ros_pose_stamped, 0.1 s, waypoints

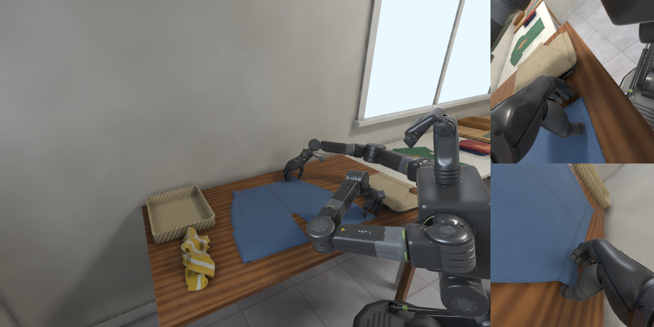R 697 -311 16, 17 -7 -98, 60 80 5, 56, tips 15 11 124, 21 82 125, 4 82 125, -12 83 122, -28 85 109. L 279 -148 15, 1 0 -100, 54 84 1, 56, tips 14 -11 124, 21 -82 125, 4 -83 125, -12 -83 122, -27 -85 109. Base. Camera 265 907 701, 48 -77 -41, -86 -51 -5
right_pose: {position: {x: 0.6967, y: -0.3113, z: 0.0164}, orientation: {x: 0.314, y: 0.945, z: -0.006, w: 0.093}}
right_gripper: {position: 0.0557}
right_thumb: {thumb_x: 0.0146, thumb_y: 0.0112, thumb_z: 0.1244}
right_index: {index_x: 0.0209, index_y: 0.0816, index_z: 0.1250}
right_middle: {middle_x: 0.0041, middle_y: 0.0822, middle_z: 0.1255}
right_ring: {ring_x: -0.0124, ring_y: 0.0832, ring_z: 0.1217}
right_little: {little_x: -0.0275, little_y: 0.0852, little_z: 0.1094}
left_pose: {position: {x: 0.2787, y: -0.1479, z: 0.0150}, orientation: {x: 0.281, y: 0.960, z: 0.002, w: 0.002}}
left_gripper: {position: 0.0563}
left_thumb: {thumb_x: 0.0144, thumb_y: -0.0112, thumb_z: 0.1243}
left_index: {index_x: 0.0209, index_y: -0.0824, index_z: 0.1254}
left_middle: {middle_x: 0.0041, middle_y: -0.0826, middle_z: 0.1251}
left_ring: {ring_x: -0.0124, ring_y: -0.0829, ring_z: 0.1216}
left_little: {little_x: -0.0275, little_y: -0.0852, little_z: 0.1094}
base: {forward: 0.0000, left: 0.0000, turn_left: 0.000}

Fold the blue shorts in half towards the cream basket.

right_pose: {position: {x: 0.6967, y: -0.3115, z: 0.0129}, orientation: {x: 0.314, y: 0.945, z: -0.005, w: 0.092}}
right_gripper: {position: 0.0527}
right_thumb: {thumb_x: 0.0150, thumb_y: 0.0144, thumb_z: 0.1244}
right_index: {index_x: 0.0209, index_y: 0.0791, index_z: 0.1250}
right_middle: {middle_x: 0.0041, middle_y: 0.0797, middle_z: 0.1255}
right_ring: {ring_x: -0.0124, ring_y: 0.0806, ring_z: 0.1217}
right_little: {little_x: -0.0275, little_y: 0.0833, little_z: 0.1094}
left_pose: {position: {x: 0.2793, y: -0.1480, z: 0.0138}, orientation: {x: 0.281, y: 0.960, z: 0.002, w: 0.000}}
left_gripper: {position: 0.0536}
left_thumb: {thumb_x: 0.0155, thumb_y: -0.0137, thumb_z: 0.1243}
left_index: {index_x: 0.0209, index_y: -0.0799, index_z: 0.1254}
left_middle: {middle_x: 0.0041, middle_y: -0.0800, middle_z: 0.1250}
left_ring: {ring_x: -0.0124, ring_y: -0.0803, ring_z: 0.1216}
left_little: {little_x: -0.0275, little_y: -0.0832, little_z: 0.1094}
base: {forward: 0.0001, left: -0.0005, turn_left: 0.000}
